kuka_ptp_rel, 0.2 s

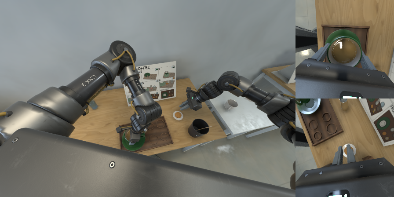R joints 68 37 -77 97 -70 4 45, 493 -142 998, -10 50 -86, 98 19 -1, 13. L joints 89 -7 -127 130 -72 -8 147, 268 141 956, -7 30 -95, 97 22 0, 89. Torso joints 879. Base. Head 11 54. Camera 122 14 1564, 57 12 -81, 20 -98 0

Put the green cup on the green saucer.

L: PTP_REL {A1 -0.42, A2 -1.76, A3 -0.80, A4 0.44, A5 -1.17, A6 -1.85, A7 -4.46}
L: GRIP(78.0)
